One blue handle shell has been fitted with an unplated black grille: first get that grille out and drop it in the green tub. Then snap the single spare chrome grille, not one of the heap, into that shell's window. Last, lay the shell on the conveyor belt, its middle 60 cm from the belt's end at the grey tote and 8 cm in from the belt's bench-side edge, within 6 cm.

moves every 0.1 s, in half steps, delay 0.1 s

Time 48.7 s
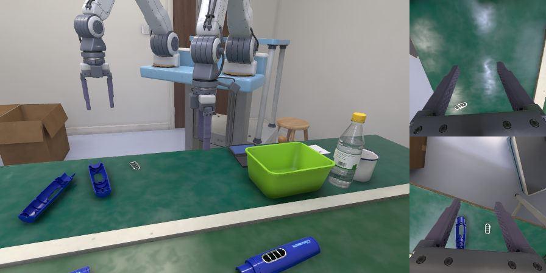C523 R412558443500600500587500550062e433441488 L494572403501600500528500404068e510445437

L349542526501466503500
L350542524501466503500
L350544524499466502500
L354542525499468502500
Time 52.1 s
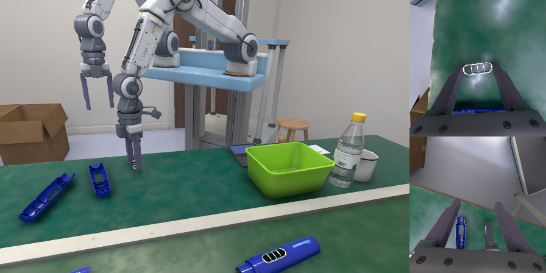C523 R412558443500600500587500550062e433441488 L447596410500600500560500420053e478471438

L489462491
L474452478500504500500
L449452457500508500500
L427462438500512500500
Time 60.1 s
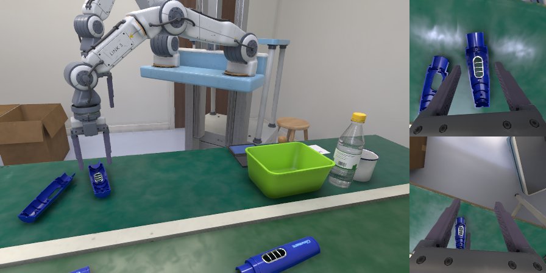C523 R412558443500600500587500550062e433441488 L424589395500600500587500549062e472489436

L503536499
L502526501
L500516500
hold
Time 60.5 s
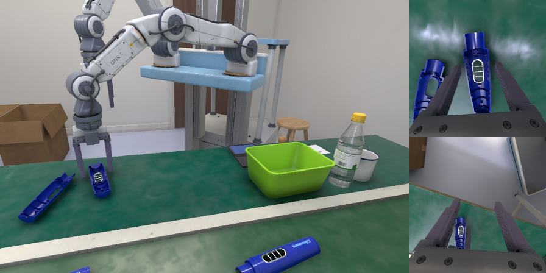C523 R412558443500600500587500550062e433441488 L424594395500600500587500549062e472492435

hold
hold
L500500500500498500460
L500500500500498500460
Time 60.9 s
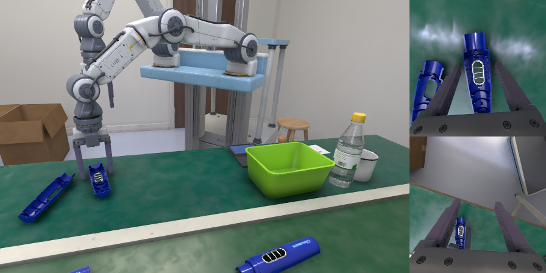C523 R412558443500600500587500550062e433441488 L424595395500600500587500549062e472493435

L500500500500500500460
L500500500500500500490
L500500500500500500490
L500500500500500500490
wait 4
L500488500
L502474501
L505448499500498500500
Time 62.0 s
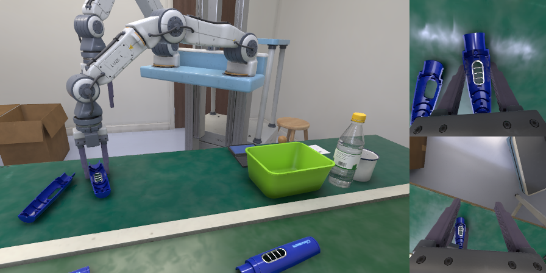C523 R412558443500600500587500550062e433441488 L424594395500600500587500550042e472491435

L516428496500494500500
L546424485500486500500
L577432475500480500500
L610448464501476498500
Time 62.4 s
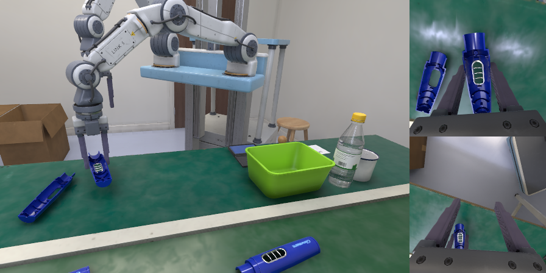C523 R412558443500600500587500550062e433441488 L426585394500600500585500552042e474483435

L631460457501474498500
L643468455501472498500
L649472454500472500500
L649472454500472500500
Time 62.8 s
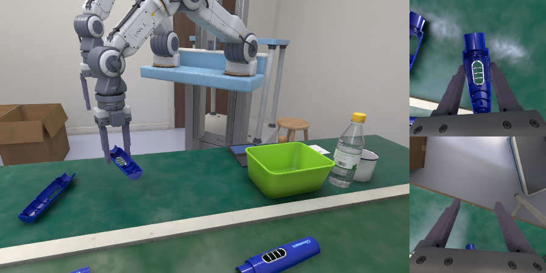C523 R412558443500600500587500550062e433441488 L449577387500600500576500566042e488467431

L650472452500472500500
L649472454501472498500
L649472454501472498500
L649472454501470498500
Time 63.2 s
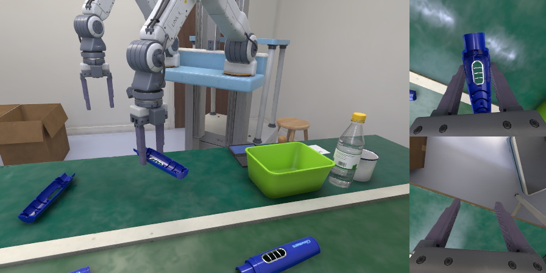C523 R412558443500600500587500550062e433441488 L474572379499600500564500577042e503460427

L650472452500470500500
L648472451498472499500
L647474453498472499500
L648480451499472497500
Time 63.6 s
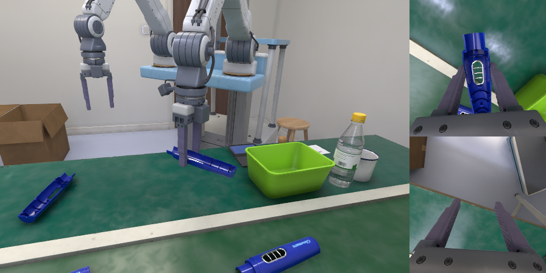C523 R412558443500600500587500550062e433441488 L496568372499600500552500586042e513457425

L650486452501472498500
L651492453501472498500
L651496453500472500500
L650498452498472499500
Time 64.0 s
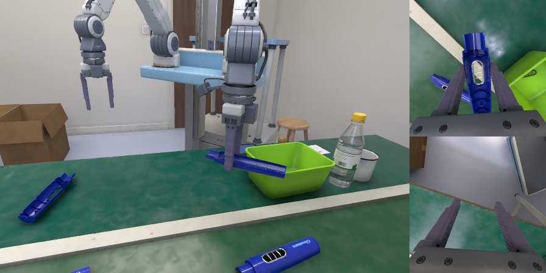C523 R412558443500600500587500550062e433441488 L524565363500600500536500593042e530458421

L650500452498472499500
L650500452499472497500
L650500452501472498500
L650504452500472500500
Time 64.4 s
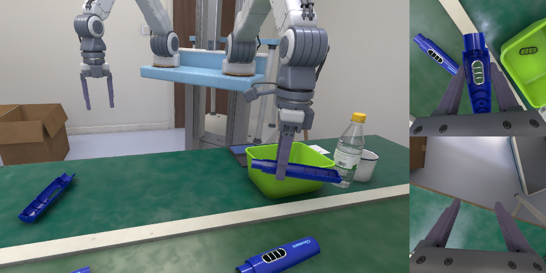C523 R412558443500600500587500550062e433441488 L549565355500600500520500598042e543464417

L644512454500472500500
L630538459498472499500
L608566465499472497500
L581596475499474497500
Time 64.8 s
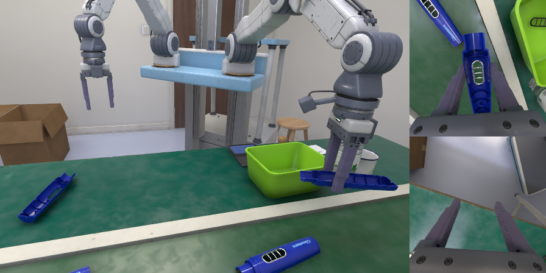C523 R412558443500600500587500550062e433441488 L570567349499600500506500600042e553474414

L557610482498476499500
L535610488498482499500
L517596494
L508574498
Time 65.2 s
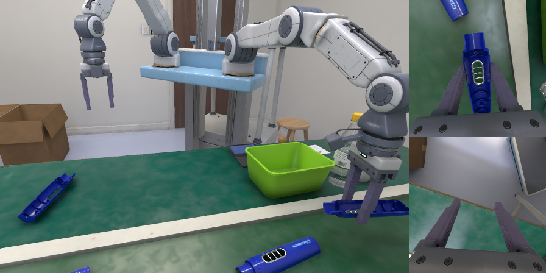C523 R412558443500600500587500550062e433441488 L581584345500600500492500600042e559493410

L503552499500498500500
L501532498
L500518500
hold
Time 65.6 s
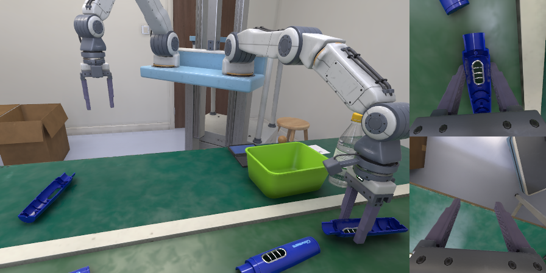C523 R412558443500600500587500550062e433441488 L582595345500600500489500599042e560503409

L500502500500500500520
hold
hold
hold
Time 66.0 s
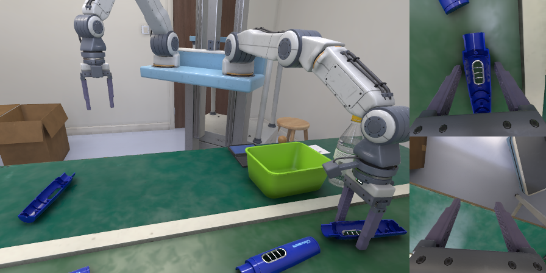C523 R412558443500600500587500550062e433441488 L582595345500600500489500599062e560504409

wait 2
L500490500
L499476502
L498448503
L496424511500500500518
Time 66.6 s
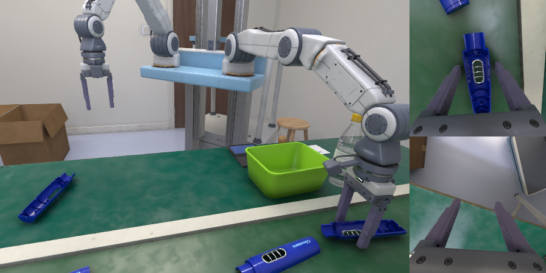C523 R412558443500600500587500550062e433441488 L582592345500600500489500599062e560500409

L492400523
L487386539
L484378548
L483380555
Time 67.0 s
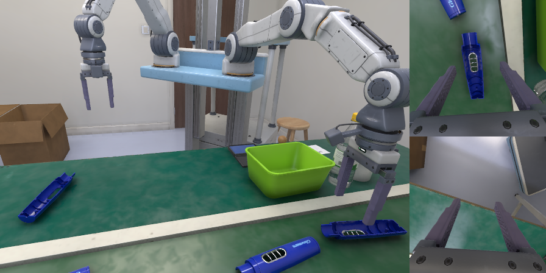C523 R412558443500600500587500550062e433441488 L580575350500600500489500599080e559480413

L485402547
L489430535
L494462519
hold
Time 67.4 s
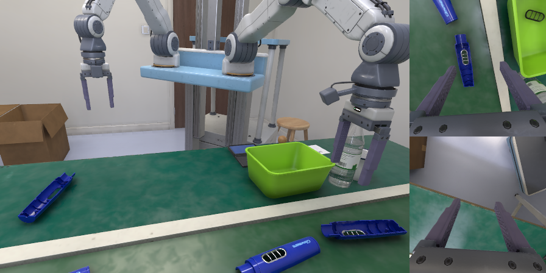C523 R412558443500600500587500550062e433441488 L578561356500600500489500599080e557466419

hold
hold
hold
hold
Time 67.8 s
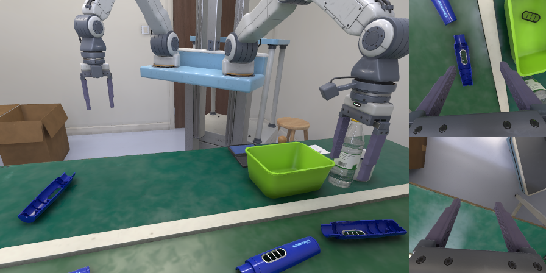C523 R412558443500600500587500550062e433441488 L578560357500600500489500599080e557465419

hold
hold
hold
hold
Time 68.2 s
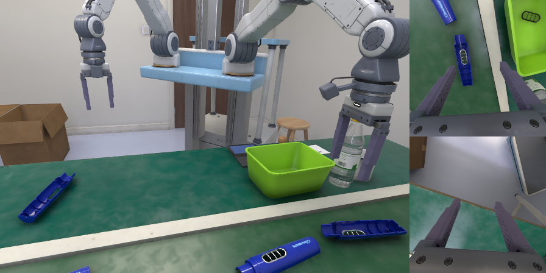C523 R412558443500600500587500550062e433441488 L578560357500600500489500599080e557465419

hold
hold
hold
hold
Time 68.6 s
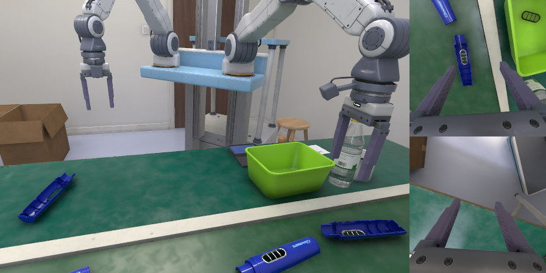C523 R412558443500600500587500550062e433441488 L578560357500600500489500599080e557465419

done
